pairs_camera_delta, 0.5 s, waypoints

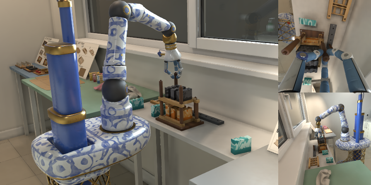R 191 -88 1748, 18 92 34, 96 -24 15, 11, tips 0 -12 145, 12 7 145, -12 7 146. Base. Camera 627, -5 -96 -27

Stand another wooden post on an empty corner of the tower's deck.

position x=-1 y=+16 z=+5 rotation rx=-0.4 ry=-0.4 rz=-0.1 grip=+6 thumb thumb_x=+0 thumb_y=+23 thumb_z=-15 index index_x=-29 index_y=-16 index_z=-22 middle middle_x=+30 middle_y=-18 middle_z=-24 | base forward=+1 left=-1 turn_left=+0.0
